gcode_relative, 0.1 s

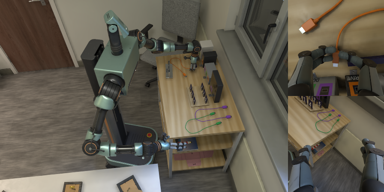R 446 -246 142, 61 62 -49, 79 -47 38, 126, tips 0 -75 146, 12 74 147, -12 74 147. L 453 541 18, -7 -7 -100, -11 99 -6, 7, tips 0 14 131, 12 -8 132, -12 -13 131. Base. Camera 546 -1024 1558, -21 60 -77, 97 25 -8

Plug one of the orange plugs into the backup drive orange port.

T2 G91 G1 X-0.3 Y-1.0 Z-4.7 A-0.2 B-0.1 C-0.2 S0.0
